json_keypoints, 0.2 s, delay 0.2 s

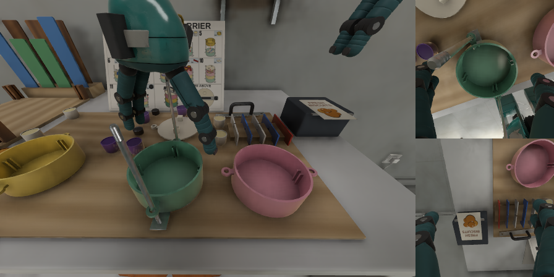R 404 -249 224, 0 0 -100, 0 100 0, 126, tips 0 -75 146, 12 74 147, -12 74 147. L 374 63 112, 0 1 -100, -46 -89 -1, 126, tips 0 75 145, 12 -74 147, -12 -74 146. Base. Head 0 37. Camera 195 0 231, 80 0 -60, 0 -100 0
{"right": {"points": [403.5, -248.6, 343.6, 403.8, -321.8, 223.7, 403.7, -175.7, 223.5], "thumb": [0.0, -74.9, 145.6], "index": [11.5, 73.6, 146.7], "middle": [-11.5, 73.6, 146.7]}, "left": {"points": [373.8, 62.1, 231.6, 340.4, -2.1, 111.2, 407.5, 127.7, 112.1], "thumb": [0.0, 74.9, 145.4], "index": [11.5, -74.4, 146.8], "middle": [-11.5, -74.1, 146.3]}, "base": [0.0, 0.0, 0.000], "head": [-0.001, 0.649]}

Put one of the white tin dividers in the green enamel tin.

{"right": {"points": [403.6, -248.4, 344.0, 403.9, -321.6, 224.1, 403.9, -175.5, 224.0]}, "left": {"points": [374.8, 62.1, 242.8, 344.8, 4.8, 122.4, 405.0, 121.0, 123.3], "thumb": [0.0, 62.9, 145.4], "index": [11.5, -62.4, 146.8], "middle": [-11.5, -61.1, 146.3]}, "base": [-0.1, 0.0, 0.000]}
